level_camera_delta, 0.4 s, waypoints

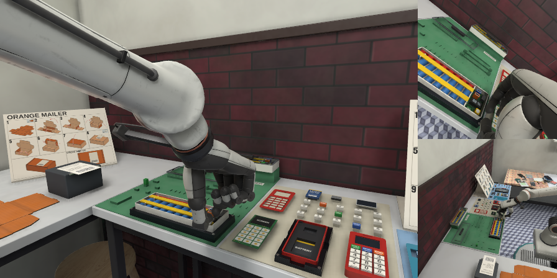R 3 265 478, 3 100 4, 52 -5 85, 2, tips 25 49 155, 26 84 157, 9 62 105, -14 57 93, -30 55 84. Base. Camera 309, -1 20 98, 100 3 0

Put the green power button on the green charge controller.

R428492612498501501500t500500500i500500501m500499500r500500500l501500500 B500500500
